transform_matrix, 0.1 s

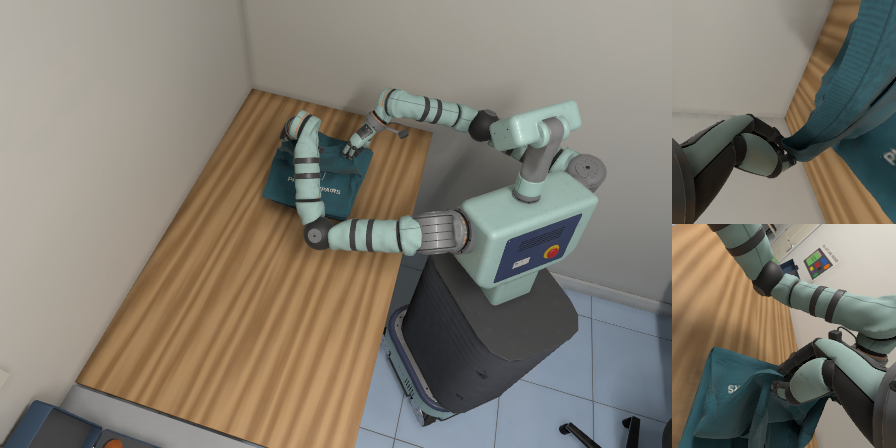R 461 293 1016, 13 15 -98, -25 96 11, 1, tips 13 34 103, 17 48 105, 4 48 104. L 599 464 1016, 25 44 -86, -89 45 -2, 0, tips 13 -38 103, 19 -48 105, 4 -42 103. Base. Camera -372 749 2061, 50 -25 -83, -38 -92 5
right matrix: -0.958 -0.252 0.134 0.461 -0.232 0.962 0.146 0.293 -0.166 0.109 -0.980 1.016; gripper: 0.001; thumb: 0.013 0.034 0.103; index: 0.017 0.048 0.105; middle: 0.004 0.048 0.104
left matrix: -0.382 -0.890 0.249 0.599 -0.775 0.455 0.439 0.464 -0.504 -0.025 -0.863 1.016; gripper: 0.000; thumb: 0.013 -0.038 0.103; index: 0.019 -0.048 0.105; middle: 0.004 -0.042 0.103
base: 0.000 0.000 0.000

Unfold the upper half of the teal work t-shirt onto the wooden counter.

right matrix: -0.957 -0.253 0.141 0.455 -0.233 0.962 0.142 0.297 -0.172 0.103 -0.980 1.018; gripper: 0.000; thumb: 0.014 0.039 0.101; index: 0.017 0.043 0.103; middle: 0.004 0.047 0.104
left matrix: -0.379 -0.890 0.254 0.593 -0.777 0.455 0.435 0.468 -0.503 -0.033 -0.864 1.018; thumb: 0.015 -0.052 0.096; index: 0.017 -0.035 0.100; middle: 0.003 -0.041 0.102
base: -0.034 0.028 0.000
